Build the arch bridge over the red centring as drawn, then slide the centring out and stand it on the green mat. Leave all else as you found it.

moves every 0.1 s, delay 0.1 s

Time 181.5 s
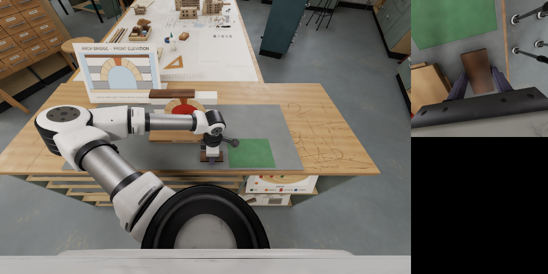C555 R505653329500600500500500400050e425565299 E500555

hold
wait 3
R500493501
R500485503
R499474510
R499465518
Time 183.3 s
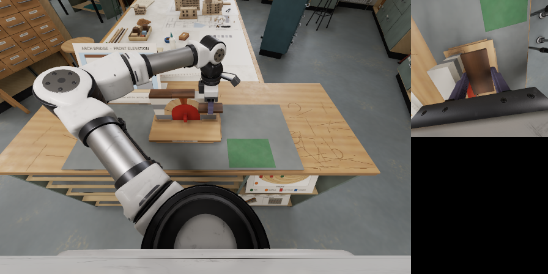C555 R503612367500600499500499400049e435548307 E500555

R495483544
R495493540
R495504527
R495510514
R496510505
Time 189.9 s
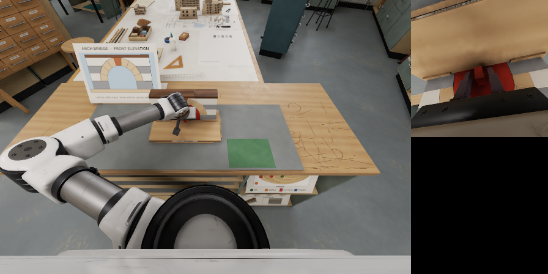C555 R474642376500587550400500499036e415570282 E500555

hold
hold
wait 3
R500500496
R500500492
R500500486
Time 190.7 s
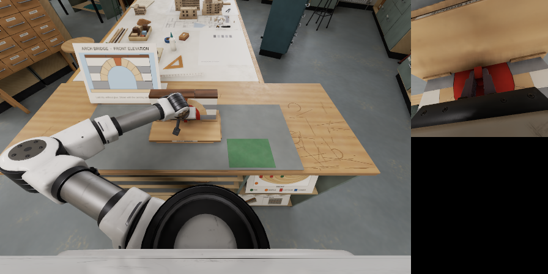C555 R474642376500587550400500499016e415570282 E500555

R500500483
R499500480
R500500480
R500500480
R500500482
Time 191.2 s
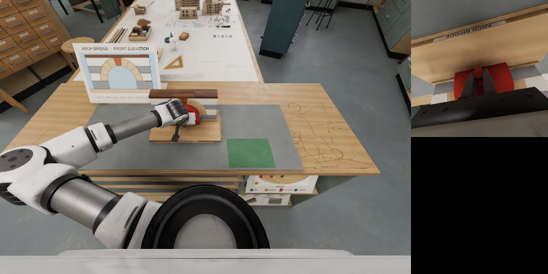C555 R474642367500587550400500499016e413569276 E500555

R500500485
R500500490
R500500495e497504493
Re498504496
hold
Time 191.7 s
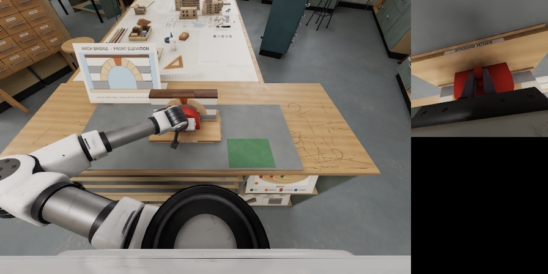C555 R474642361500587550400500499016e411569271 E500555

hold
R503496497
R508492494
R519488489
R529486486501500500500
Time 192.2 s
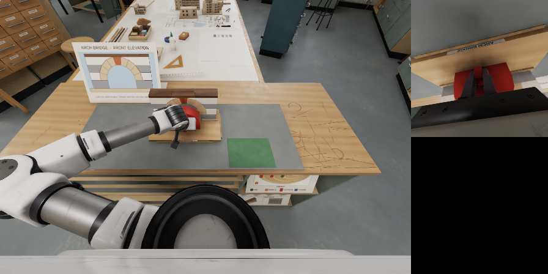C555 R475640359500587549400500500016e411568271 E500555

R540488484
R547491485
R551495486e517508542
R551497486e519511544
R550498485
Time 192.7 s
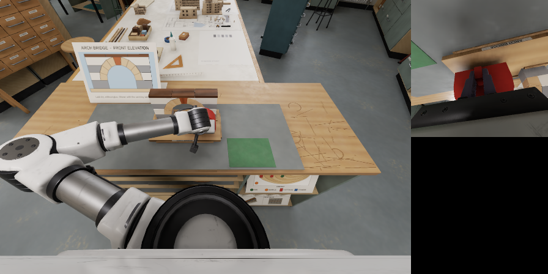C555 R495635352499587550400500499016e416568284 E500555

R549498483
R549499481
R548499480e538510546
R548500478e543513545
R547500477e545514542
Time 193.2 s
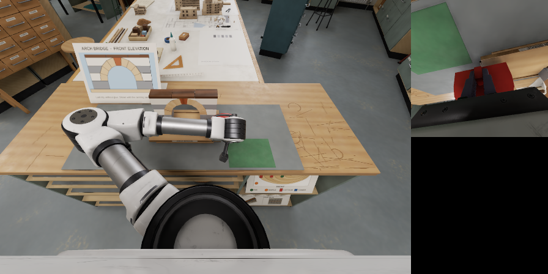C555 R520636343499587550400500499016e431573308 E500555

R546502476
R544504476500501500500
R539509478
R532513482e545506522
R520514488e531499514
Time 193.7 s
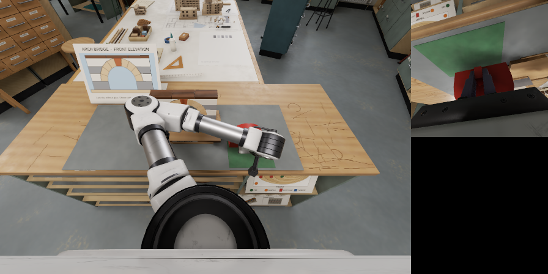C555 R543638331500587550400500500016e457580327 E500555

R510512494e517493508
R503508498e507494503
R501505499
hold
hold
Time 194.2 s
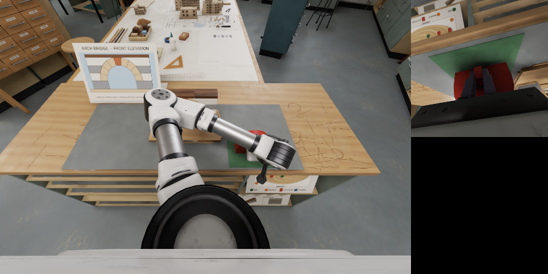C555 R549643328500587550400500500016e466578331 E500555

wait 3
R500500500501500500500
R500501500
R500503500
R500503500501500499500
R500503500
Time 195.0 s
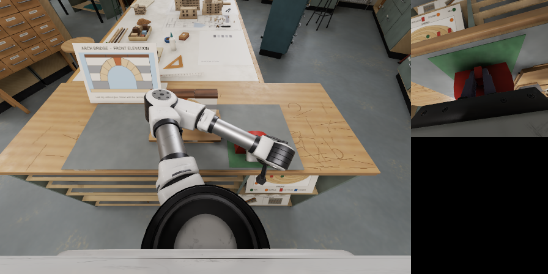C555 R549644328500587550400500500016e466579331 E500555

R500503500
R500503500500500500524
hold
hold
hold
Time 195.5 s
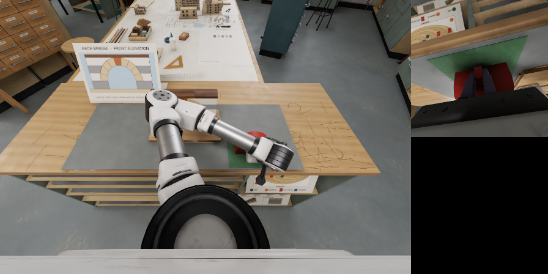C555 R549645328500586551400500500016e466579331 E500555

hold
hold
hold
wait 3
R500493499
R500485497500500500530
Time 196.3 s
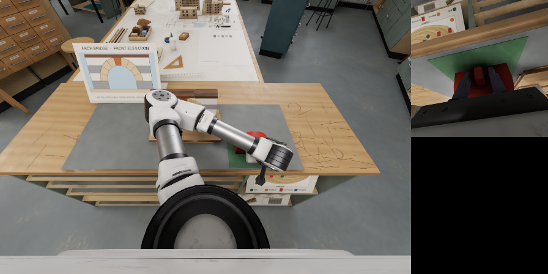C555 R549646328501586550400501500040e466580331 E500555

R500471493498500500500
R500459490495500500500
R500451489491500500500
R500449488489500500500e495463496
R500448488488500500500e495461495
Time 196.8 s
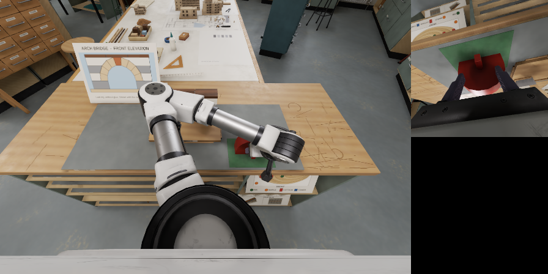C555 R549630324501589545400501500070e464572331 E500555

R500449489488500500500e494457492
R500457491490500500500e494468493
R500467493493500500500e498477494
R500479496495500500500e501491497
R500489499
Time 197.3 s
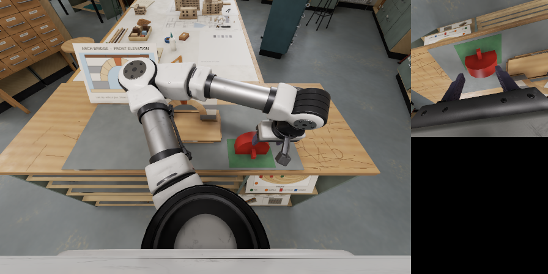C555 R549607319501596528400501500070e462555328 E500555

R500496500
hold
hold
hold
hold
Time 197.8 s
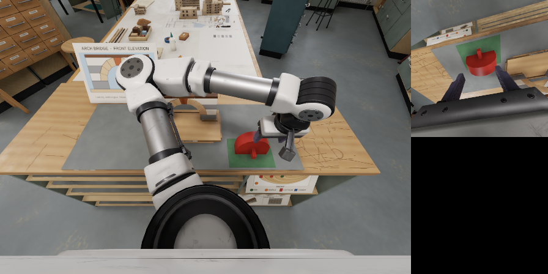C555 R549604319501596526400501500070e462554327 E500555

hold
hold
hold
hold
hold
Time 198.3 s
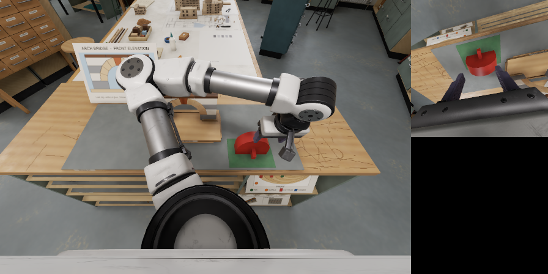C555 R549604319501596526400501500070e462554327 E500555

done
